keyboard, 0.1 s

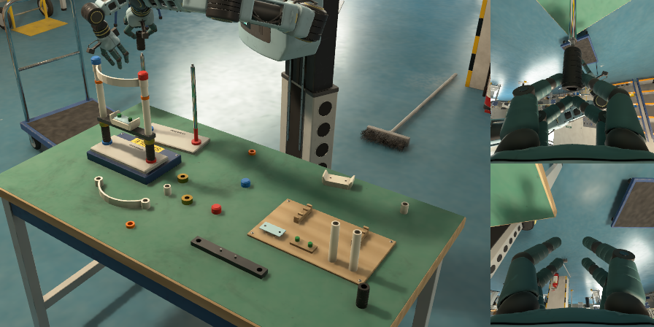R -482 879 2171, 28 92 27, -71 1 70, 29, tips 18 -23 131, 19 23 131, -19 23 131, -19 -22 131. L -348 668 1915, -20 73 65, -96 0 -30, 19, tips 19 18 130, 19 -18 130, -19 -5 126, -19 6 127. Base. Camera 1787, 0 52 85, 100 0 0

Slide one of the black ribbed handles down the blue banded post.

L> f3 x15
